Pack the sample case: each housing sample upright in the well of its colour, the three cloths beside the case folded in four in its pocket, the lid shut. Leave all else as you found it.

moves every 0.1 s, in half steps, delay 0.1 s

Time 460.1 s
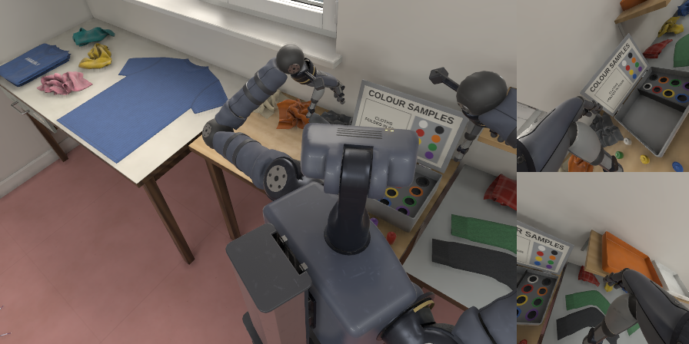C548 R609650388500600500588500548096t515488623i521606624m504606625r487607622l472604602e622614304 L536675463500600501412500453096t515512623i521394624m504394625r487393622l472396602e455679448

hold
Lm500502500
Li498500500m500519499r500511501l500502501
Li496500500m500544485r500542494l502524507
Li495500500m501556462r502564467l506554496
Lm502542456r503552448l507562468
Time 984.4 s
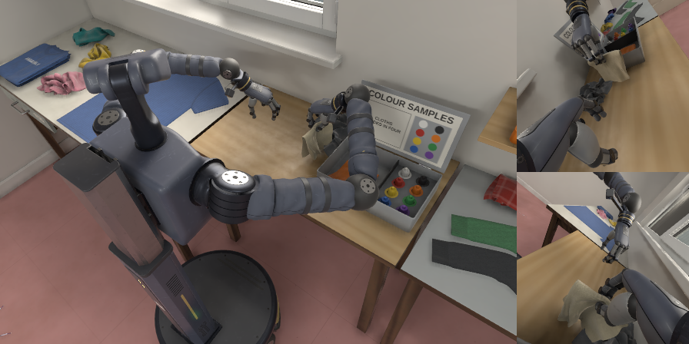C548 R533715484489599510425485564000t516542623i523556625m506556624r489543556l478542551e549689390 L486720514500600500402500518060t515491625i523416625m506416625r490460566l478461560e384661529

R515516487503500503500
R517518486501500504500
R517516486503500506500
R514514486504500504500
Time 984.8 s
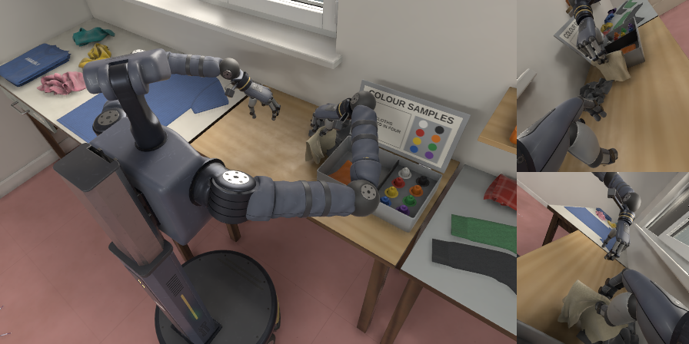C548 R536718481485598512425481564000t516542623i523556625m506556624r489543556l478542551e549691387 L486720514500600500402500518060t515491625i523416625m506416625r490460566l478461560e384661529

R514514486503500503500
R517512486503500503500
R517512486504500504500
R517510486504500504500
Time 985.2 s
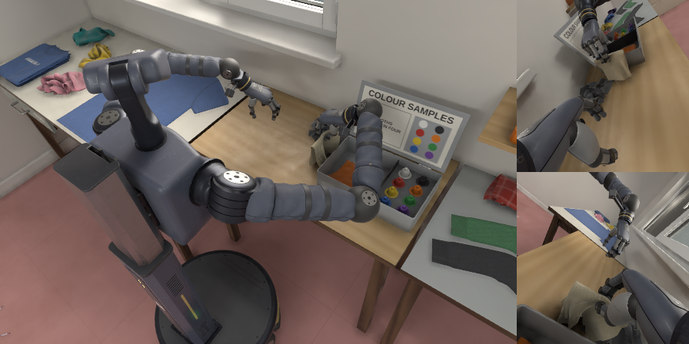C548 R539720478483598514426478564000t516542623i523556625m506556624r489543556l478542551e549692384 L486720514500600500402500518060t515491625i523416625m506416625r490460566l478461560e384661529

R518510484503500506500e501500484
R518508484504500507500
R520508483506500506500
R520508483506500506500
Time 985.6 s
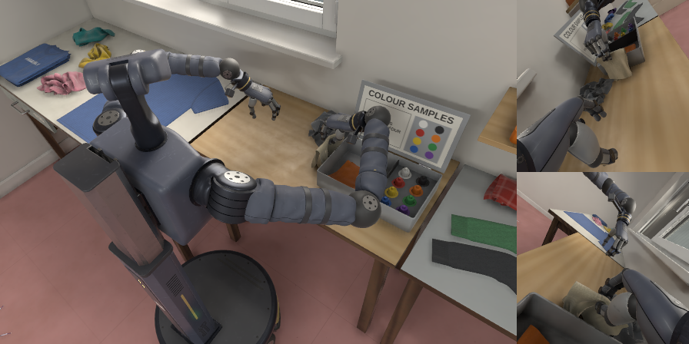C548 R543722475479596517427473563000t516542623i523556625m506556624r489543556l478542551e549693381 L486720514500600500402500518060t515491625i523416625m506416625r490460566l478461560e384662529

R520508483504500504500
R518508484504500504500
R518508484506500506500
R520510483504500507500
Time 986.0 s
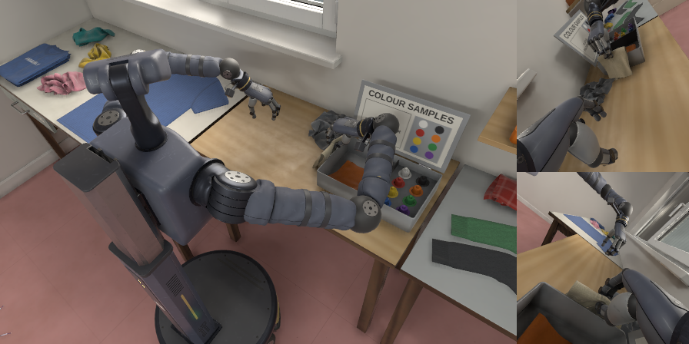C548 R547724472475594522428467561000t516542623i523556625m506556624r489543556l478542551e548695377 L486720514500600500402500518060t515491625i523416625m506416625r490460566l478461560e384662529

R520508483504500507500
R520510483506500506500
R518510481506500506500
R518510484506500506500
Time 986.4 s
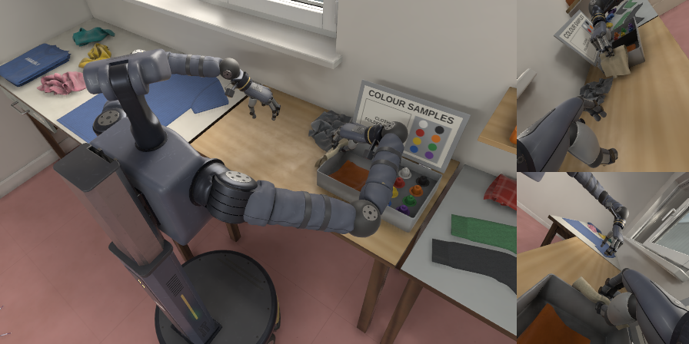C548 R551726469471593525430462560000t516542623i523556625m506556624r489543556l478542551e548696376 L486720514500600500402500518060t515491625i523416625m506416625r490460566l478461560e384662529

R518510484504500507500
R517514486504500507500
R514516489506500506500
R510518490506500506500
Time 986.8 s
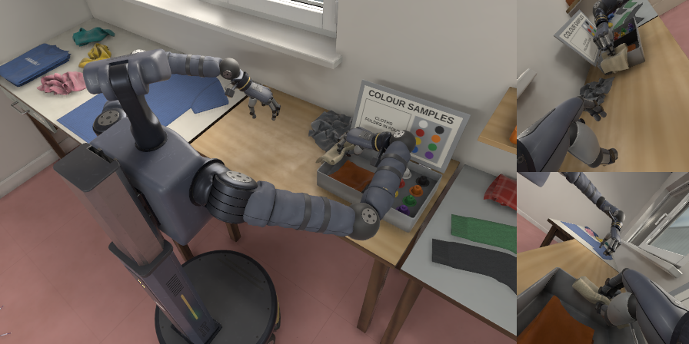C548 R555729465466590529432456558000t516542623i523556625m506556624r489543556l478542551e547698375 L486720514500600500402500518060t515491625i523416625m506416625r490460566l478461560e384662529

R510520490503500506500
R508520491504498504500
R506520494504498504500
R503514497
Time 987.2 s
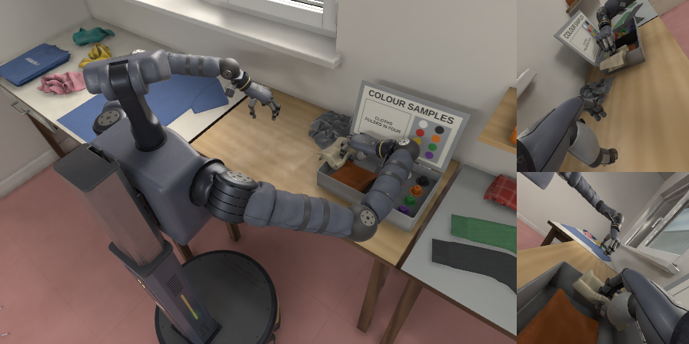C548 R556733464463588531433452557000t516542623i523556625m506556624r489543556l478542551e546699375 L486720514500600500402500518060t515491625i523416625m506416625r490460566l478461560e384662529

R501508499501500501500
R501504499
hold
hold
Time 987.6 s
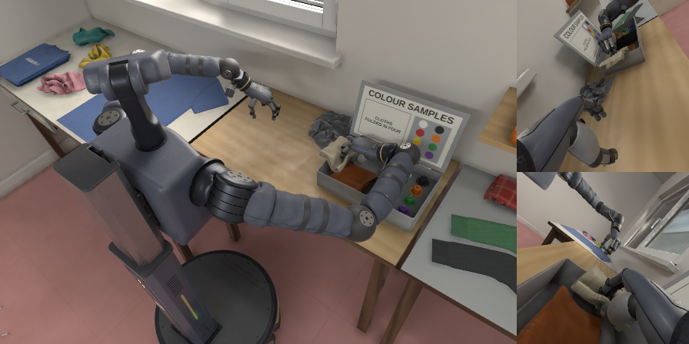C548 R556734463462587532434450556000t516542623i523556625m506556624r489543556l478542551e546701376 L486720514500600501402500518060t515491625i523416625m506416625r490460566l478461560e384662529

hold
hold
hold
hold
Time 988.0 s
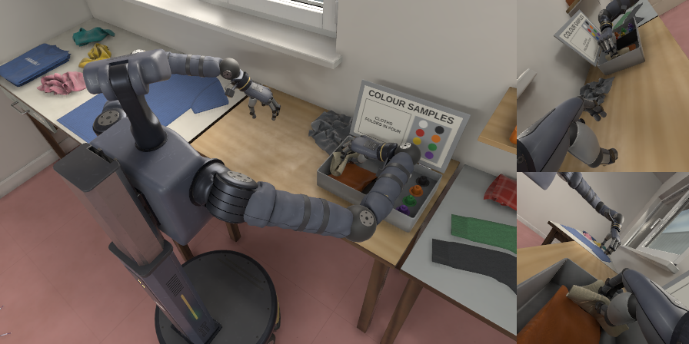C548 R556734463462587532434450556000t516542623i523556625m506556624r489543556l478542551e546701376 L486720514500600500402500518060t515491625i523416625m506416625r490460566l478461560e384662529

hold
hold
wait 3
R501500499
R503500497
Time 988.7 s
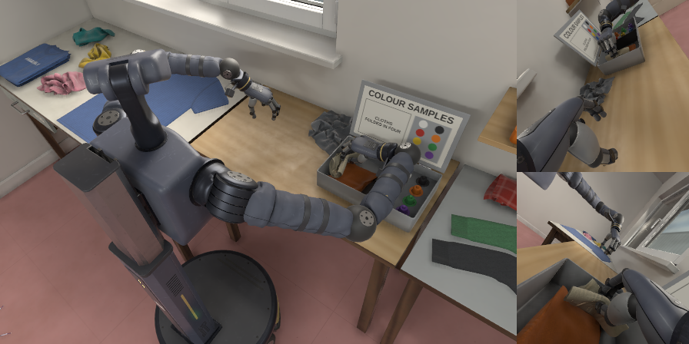C548 R556734463462587532434450556000t516542623i523556625m506556624r489543556l478542551e546701376 L486720514500600500402500518060t515491625i523416625m506416625r490460566l478461560e384662529

R506502497
R508506494
R510508490
R511508489e503494497
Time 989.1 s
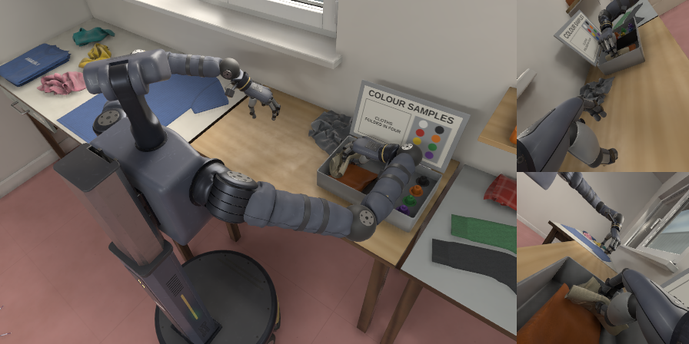C548 R558735462462587532434450556000t516542623i523556625m506556624r489543556l478542551e546701376 L486720514500600500402500518060t515491625i523416625m506416625r490460566l478461560e384662529

R511506489
R513506490
R513506490
R513506490499500499500
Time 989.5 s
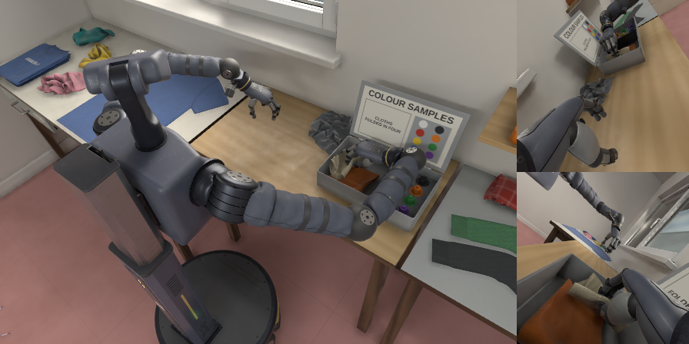C548 R560737460462587532434450556000t516542623i523556625m506556624r489543556l478542551e546700376 L486720514500600500402500518060t515491625i523416625m506416625r490460566l478461560e384662529

R511506489
R511506489499500499500
R514504489497500497500
R514504489496500496500
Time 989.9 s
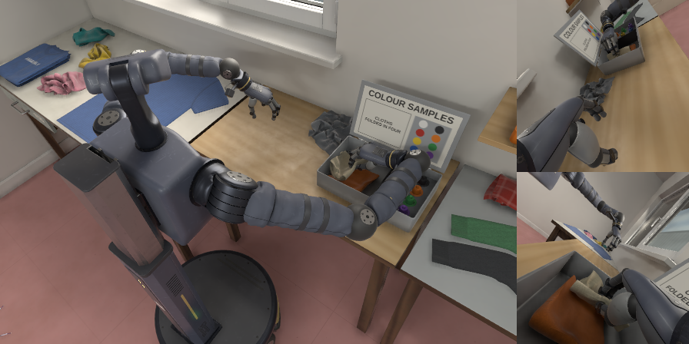C548 R564738457463588531433452557000t516542623i523556625m506556624r489543556l478542551e546699376 L486720514500600501402500518060t515491625i523416625m506416625r490460566l478461560e384662529

R511504489496500496500
R511502489496500496500
R513502490494500494500
R513502490494500492500
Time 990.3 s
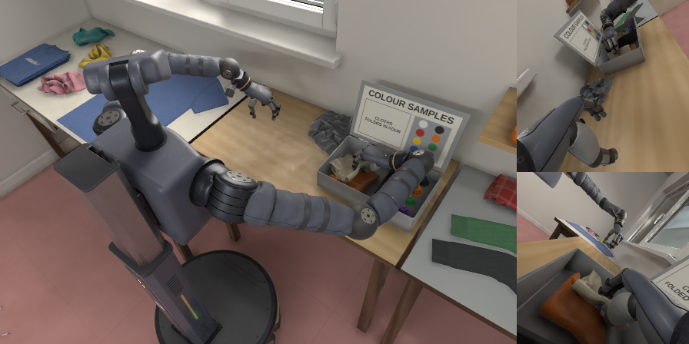C548 R566739455466590528432456558000t516542623i523556625m506556624r489543556l478542551e547698376 L486720514500600501402500518060t515491625i523416625m506416625r490460566l478461560e384662529

R513502490491500489500
R511500489489500486500
R510498490487500485500
R511498491487500485500
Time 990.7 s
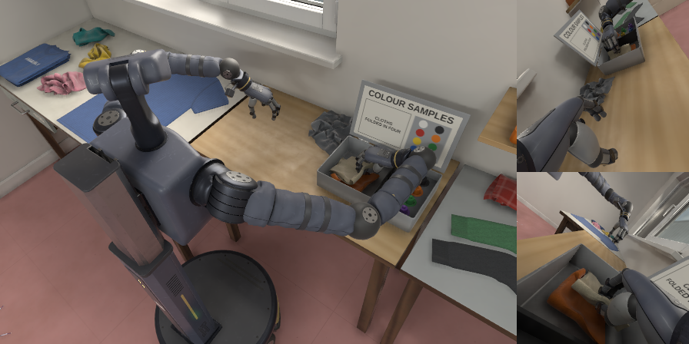C548 R569739453475595521428468561000t516542623i523556625m506556624r489543556l478542551e548696374 L486720514500600500402500518060t515491625i523416625m506416625r490460566l478461560e384662529

R510500493489500486500
R507500493490500490500
R506498494493500493500
R504498496497500494500
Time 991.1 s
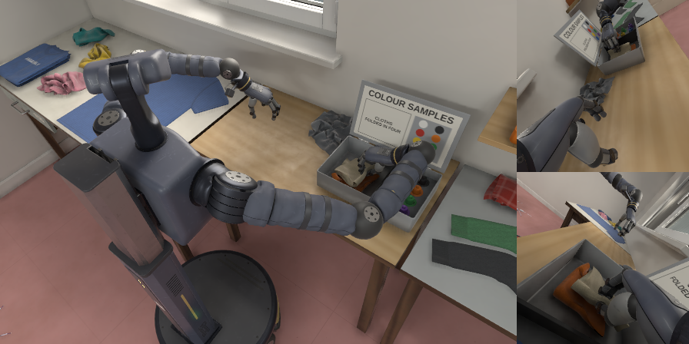C548 R571739451482597514426477563000t516542623i523556625m506556624r489543556l478542551e548694374 L486720514500600500402500518060t515491625i523416625m506416625r490460566l478461560e384662529

R501500499499500496500
hold
hold
R499498501 L496498501
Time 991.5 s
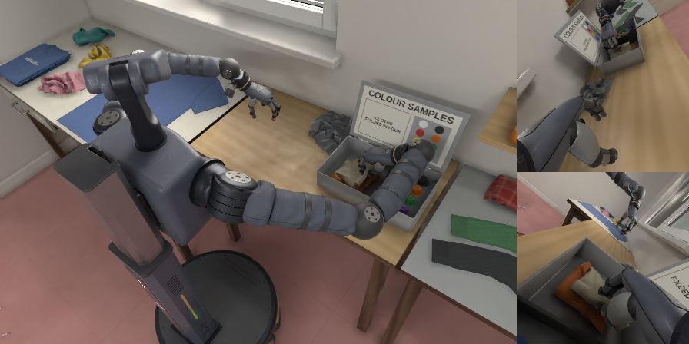C548 R572739451485598513425480563000t516542623i523556625m506556624r489543556l478542551e549693373 L486720514500600500402500518060t515491625i523416625m506416625r490460566l478461560e384662529

R496494501500500503500 L493498501
R493488504503500506500 L487496502500496500500
R490482507506500506500 L482496504500494500500
R487480510506500506500 L477494506500494500500
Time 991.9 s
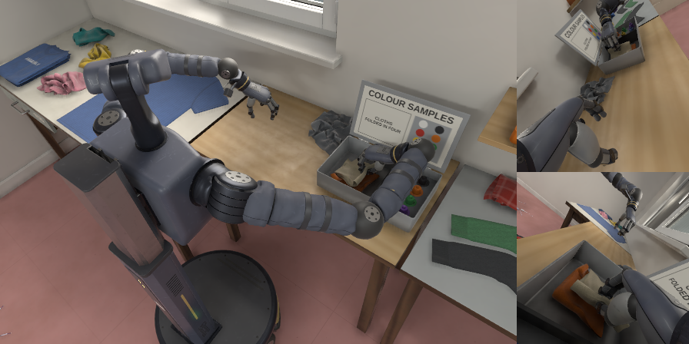C548 R571738451482597515426477563000t516542623i523556625m506556624r489543556l478542551e549693373 L484720515500600501401500516060t515491625i523416625m506416625r490460566l478461560e383661529

R486476511506500506500 L475494506499494499500
R485476513e503490497 L472494506500492500500
R485476513 L472494506500492500500
R483476514 L475494506500494500500
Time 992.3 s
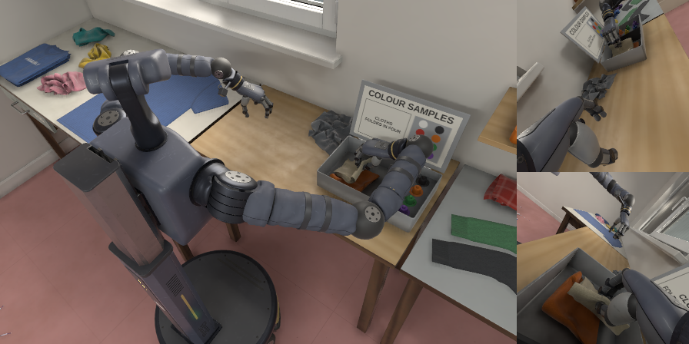C548 R567733454479596518427473562000t516542623i523556625m506556624r489543556l478542551e549693373 L479718516500600500401500511060t515491625i523416625m506416625r490460566l478461560e377661529

R483476514 L475494506499494501500
R483476514 L473494507499492501500
R483476514 L473496507500492500500
R483476514499500499500 L472496506500492500500e472490495
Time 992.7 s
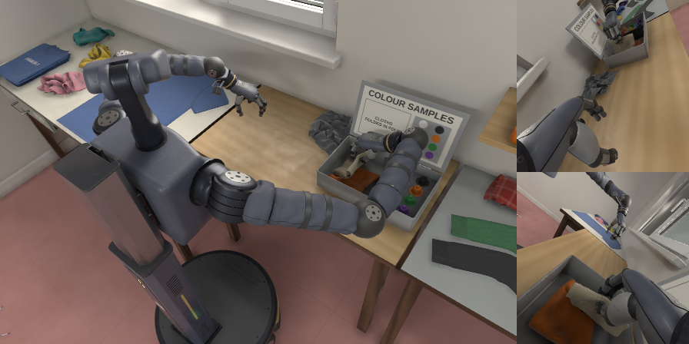C548 R564727457479596517427473562000t516542623i523556625m506556624r489543556l478542551e549691373 L473717517500600500400500505060t515491625i523416625m506416625r490460566l478461560e369660528

R485474513497500497500 L473496504500492500500
R485474513496500496500 L475496506500494500500
R485472513494500494500 L473498507500494500500
R482474513494500494500 L473498507500492500500
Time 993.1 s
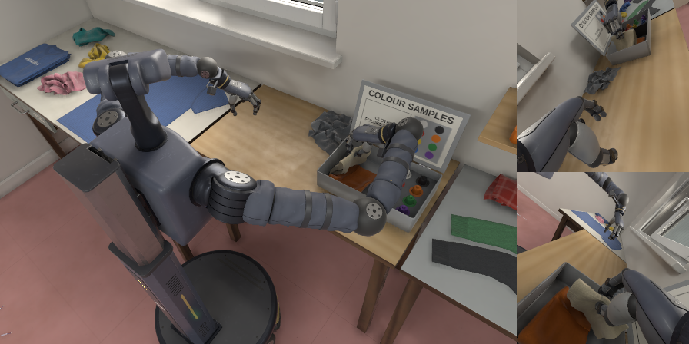C548 R560722460483597514426477563000t516542623i523556625m506556624r489543556l478542551e550689374 L467716519500600500400500500060t515491625i523416625m506416625r490460566l478461560e363659527

R482474513496500496500 L473498507500492500500
R483476511497500494500 L473498507500494500500
R483478511496500493500 L475498506500494500500
R480478514494500494500 L475500506500492500500
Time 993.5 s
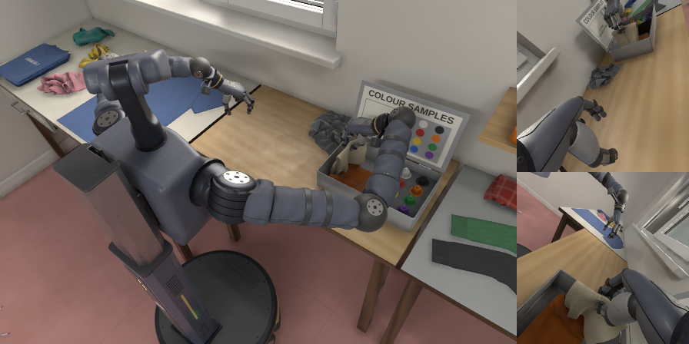C548 R557717462486598512425482564000t516542623i523556625m506556624r489543556l478542551e550688375 L462716520501600500400501495060t515491625i523416625m506416625r490460566l478461560e359659526

R477478514494500494500 L473500507500492500500
R477478514496500496500 L473500507
R476478513497500494500 L473500507499496501500
R476480513496500493500 L473500507499496501500
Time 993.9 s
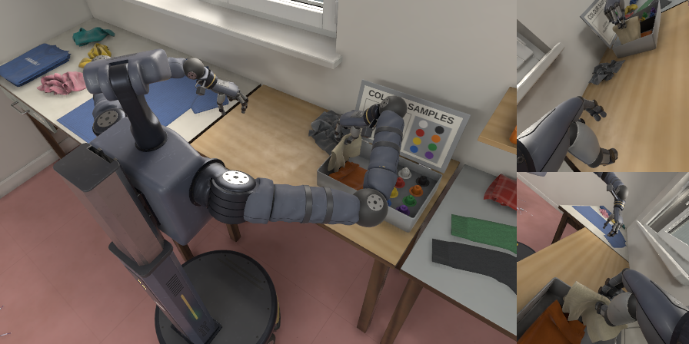C548 R553713465490599508425487564000t516542623i523556625m506556624r489543556l478542551e551686377 L456716522501600500400501491060t515491625i523416625m506416625r490460566l478461560e353660524

R475480514494500494500 L473500507501496501500
R473484516494500494500 L473502507501496501500
R473486516496500496500e503486514 L473502507500494500500
R475488514496500496500 L473502507
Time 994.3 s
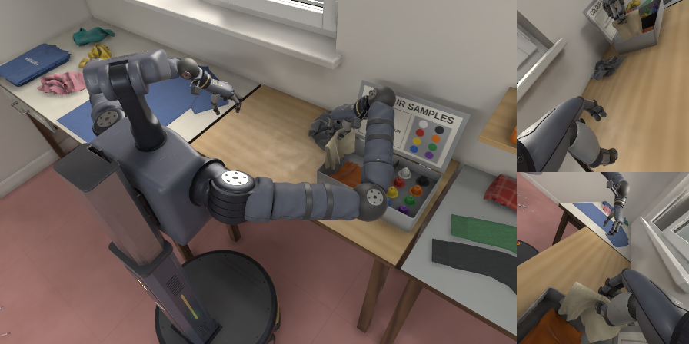C548 R548709468495600504424493565000t516542623i523556625m506556624r489543556l478542551e551684380 L451717523500600500401500487060t515491625i523416625m506416625r490460566l478461560e348661521

R475492514496500493500 L475502506500496500500
R473496516496500493500 L475502506500496500500
R473498516494500494500 L473504507500494500500
R473498516494500494500 L473504507
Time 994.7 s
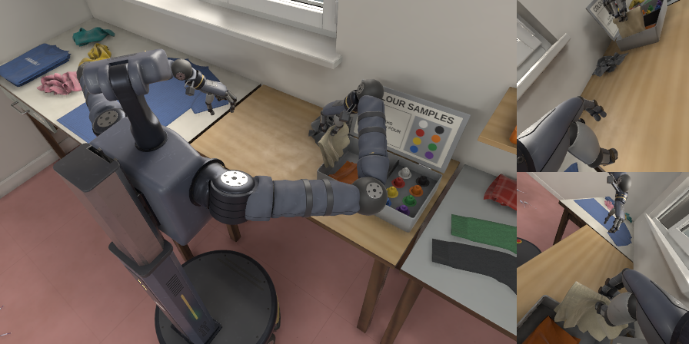C548 R542708471499600501424499565000t516542623i523556625m506556624r489543556l478542551e552682383 L445717525500600500401500484060t515491625i523416625m506416625r490460566l478461560e342662519

R473498516496500493500 L473504507500496500500
R472498514496500496500 L475504506500496500500
R472498514496500496500 L473504507500494500500
R470500516496500493500 L473504507
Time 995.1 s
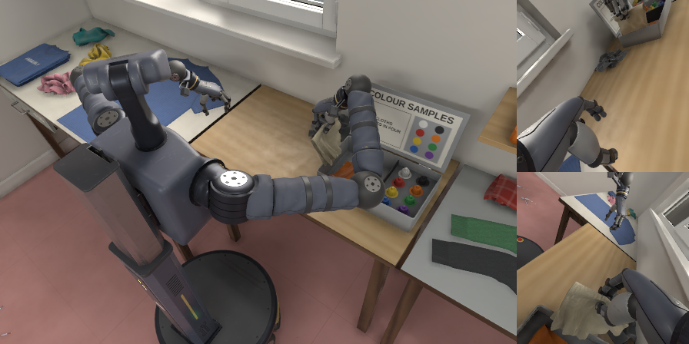C548 R537707474503600497424504565000t516542623i523556625m506556624r489543556l478542551e551682388 L440718526500600500402500481060t515491625i523416625m506416625r490460566l478461560e337663515

R472500517496500493500 L475504509500496500500
R469500517494500494500 L475506509500496500500
R470500516494500494500 L475506509500496500500
R473498516496500496500 L476506507499496501500
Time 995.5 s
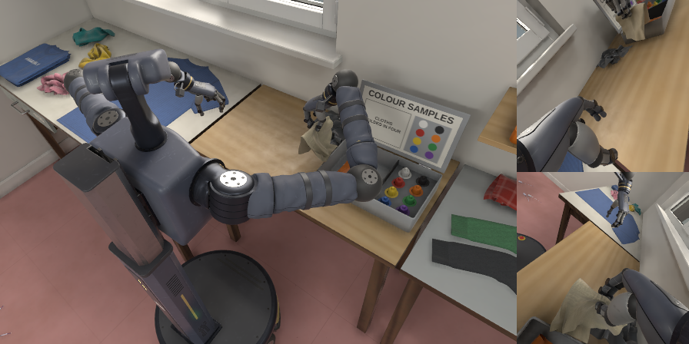C548 R530707478508599493424510564000t516542623i523556625m506556624r489543556l478542551e551681393 L434719528501600500403501477060t515491625i523416625m506416625r490460566l478461560e332664512

R479498513497500494500 L479504504500496500500
R483500509 L486502503
R490500504499500499500 L492502503500498500500
R496500501
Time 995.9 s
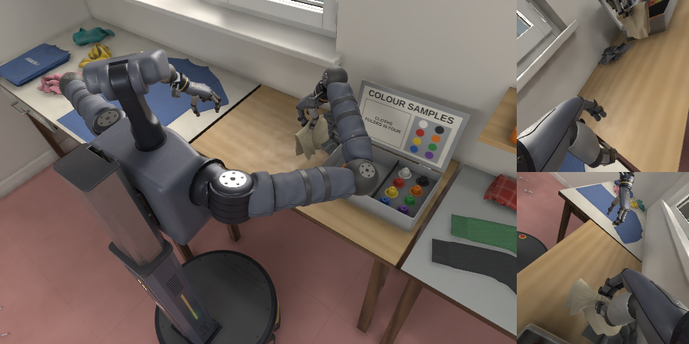C548 R526707480511599491425514564000t516542623i523556625m506556624r489543556l478542551e550681397 L430720529501600500403501475060t515491625i523416625m506416625r490460566l478461560e328665509

hold
hold
hold
hold
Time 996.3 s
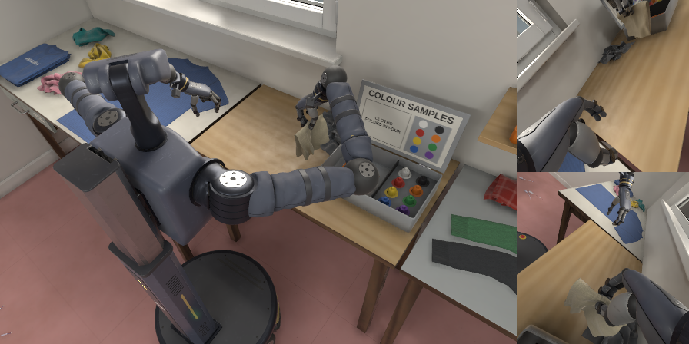C548 R526707480511599491425514564000t516542623i523556625m506556624r489543556l478542551e550681398 L430720529500600500403500475060t515491625i523416625m506416625r490460566l478461560e328665509

hold
hold
hold
hold
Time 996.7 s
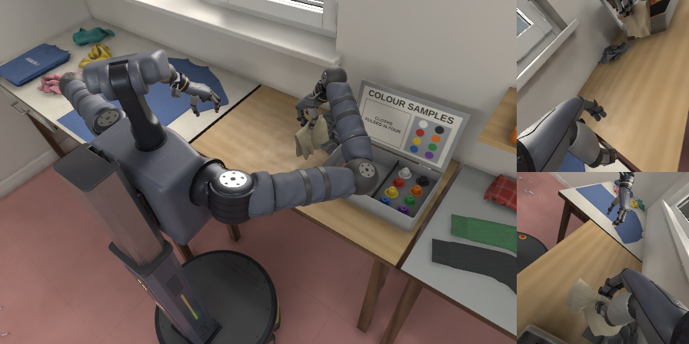C548 R526707480511599491425514564000t516542623i523556625m506556624r489543556l478542551e550681398 L430720529500600500403500475060t515491625i523416625m506416625r490460566l478461560e328665509

hold
hold
hold
hold
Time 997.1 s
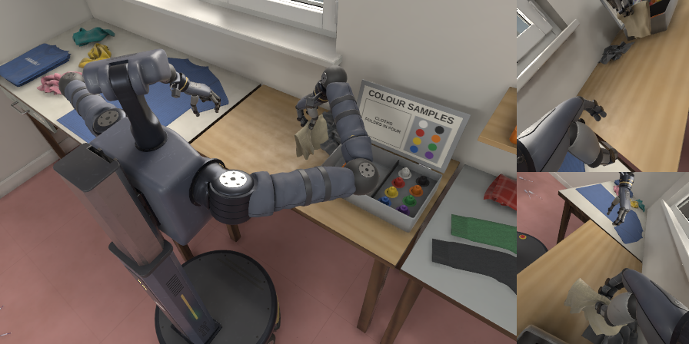C548 R526707480511599491425514564000t516542623i523556625m506556624r489543556l478542551e550681398 L430720529500600500403500475060t515491625i523416625m506416625r490460566l478461560e328665509

hold
hold
hold
hold
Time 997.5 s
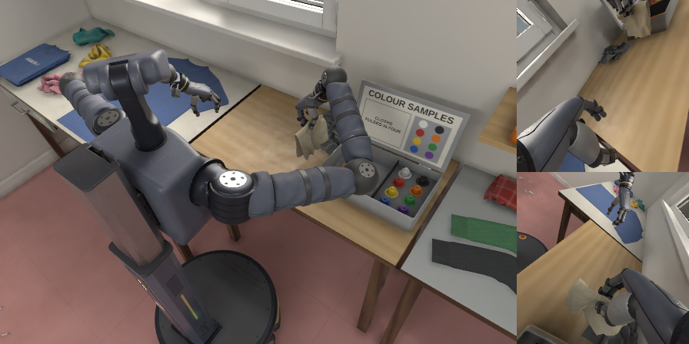C548 R526707480511599491425514564000t516542623i523556625m506556624r489543556l478542551e550681398 L430720529500600500403500475060t515491625i523416625m506416625r490460566l478461560e328665509

hold
hold
hold
R496500501499500499500
R492500503
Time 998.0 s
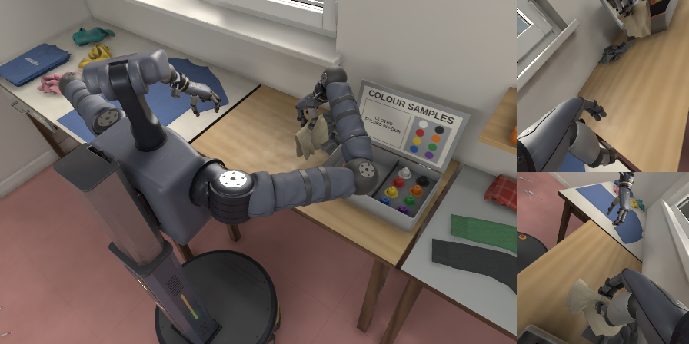C548 R526707480511599491425514564000t516542623i523556625m506556624r489543556l478542551e550681398 L430720529500600500403500475060t515491625i523416625m506416625r490460566l478461560e328665509

R486500506497500497500
R482500507496500496500
R475500509496500493500
R472502509496500493500
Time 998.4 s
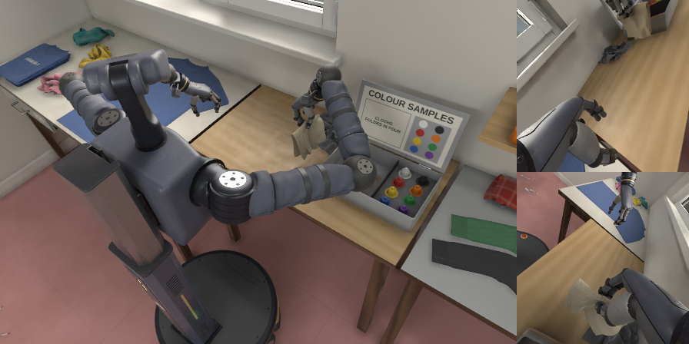C548 R523707482513598488425518564000t516542623i523556625m506555624r489543556l478542551e549680400 L430720529500600500403500475060t515491625i523416625m506416625r490460566l478461560e328665509

R472502509494500494500
R472502509494500494500
R473504510494500492500e493488524
R473504510494500492500
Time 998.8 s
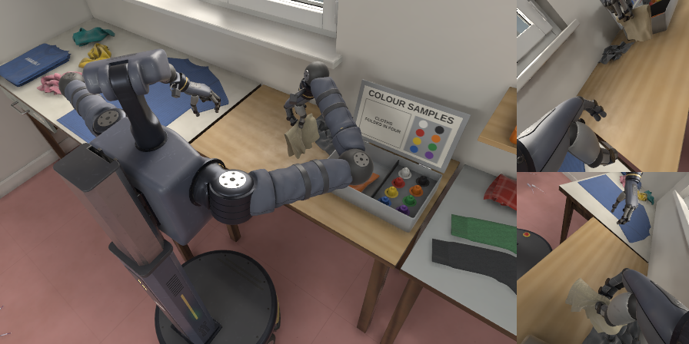C548 R517708483518597484426524563000t516542623i523556625m506555624r489543556l478542551e547679405 L430720529500600500403500475060t515491625i523416625m506416625r490460566l478461560e328665509

R473504510494500494500
R475506509494500494500
R475504509494500494500
R475504509496500493500
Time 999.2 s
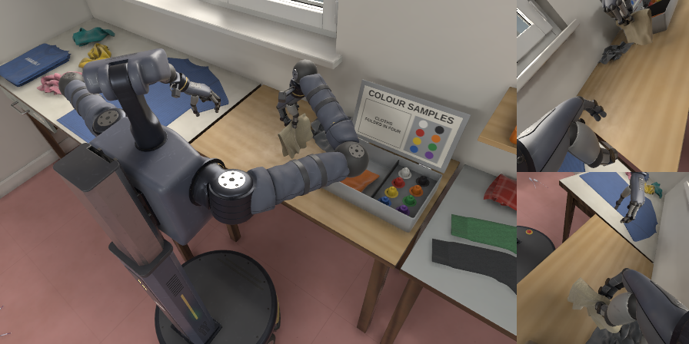C548 R512709485523595480427530562000t516542623i523556625m506555624r489543556l478542551e546678410 L430720529500600500403500475060t515491625i523416625m506416625r490460566l478461560e328664509

R475506509496500493500
R476508507494500494500
R476512507494500494500
R476514507494500492500
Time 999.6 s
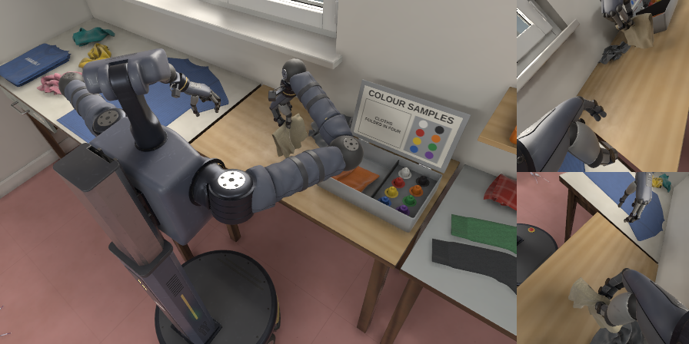C548 R507710487527593476429536560000t516542623i523556625m506555624r489543556l478542551e543677416 L430720529500600500403500475060t515491625i523416625m506416625r490460566l478461560e328664509

R477516509494500492500
R479518507494500494500
R479520507494500494500
R479520507494500494500
